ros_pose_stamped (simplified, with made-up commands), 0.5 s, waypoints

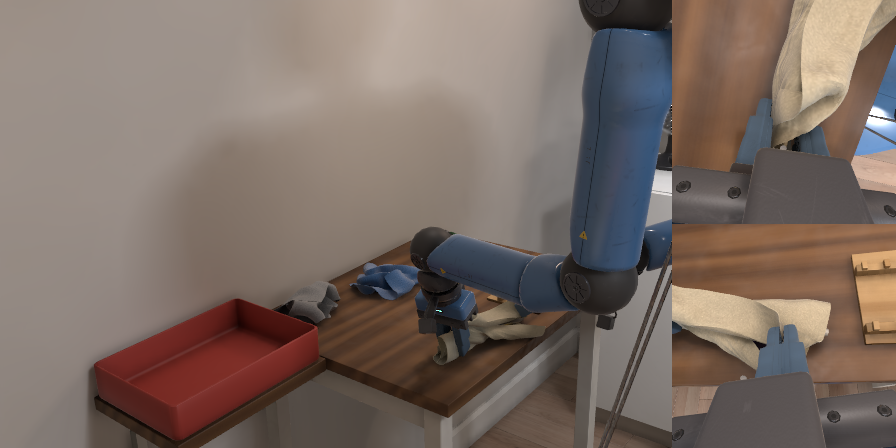R 371 -63 52, 78 12 -62, 16 -99 0, 2. L 420 89 20, 4 -34 -94, -99 -14 0, 23. Base. Camera -336 1121 702, 67 -66 -33, -71 -70 -5
right_pose: {position: {x: 0.3707, y: -0.0629, z: 0.0523}, orientation: {x: -0.896, y: -0.073, z: -0.437, w: 0.034}}
right_gripper: {position: 0.0021}
left_pose: {position: {x: 0.4203, y: 0.0886, z: 0.0204}, orientation: {x: 0.742, y: -0.647, z: 0.130, w: 0.115}}
left_gripper: {position: 0.0232}
base: {forward: 0.0000, left: 0.0000, turn_left: 0.000}

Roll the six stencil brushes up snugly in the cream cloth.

right_pose: {position: {x: 0.3537, y: -0.0627, z: 0.0503}, orientation: {x: -0.897, y: -0.069, z: -0.436, w: 0.032}}
right_gripper: {position: 0.0131}
left_pose: {position: {x: 0.4208, y: 0.0886, z: 0.0204}, orientation: {x: 0.741, y: -0.649, z: 0.129, w: 0.115}}
left_gripper: {position: 0.0194}
base: {forward: -0.0003, left: 0.0000, turn_left: 0.000}
